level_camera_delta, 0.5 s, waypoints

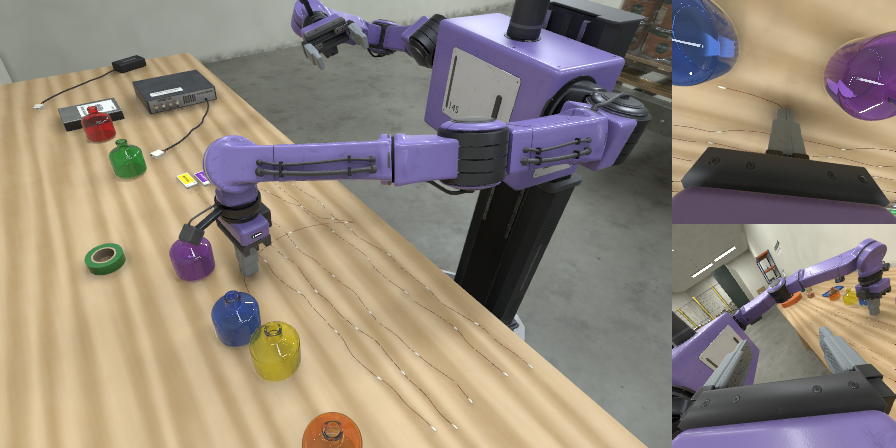R 17 300 927, 38 7 -92, -89 31 -34, 94. L -142 536 517, 0 100 0, -62 0 78, 0. Camera 1403, 1 64 76, 100 -2 0

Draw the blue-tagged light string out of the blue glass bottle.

R500500500 L513493496491498510501
